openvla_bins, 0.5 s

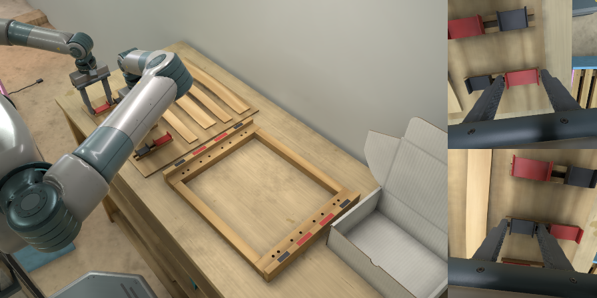R -276 -95 1496, 5 70 71, -78 48 -41, 56. L -464 -163 1576, 5 69 72, -77 48 -41, 70. Base. Camera 1033, -5 -70 -72

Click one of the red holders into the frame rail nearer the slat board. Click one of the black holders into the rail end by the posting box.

128 128 128 129 127 129 32 128 128 129 128 128 128 60 128 128 128
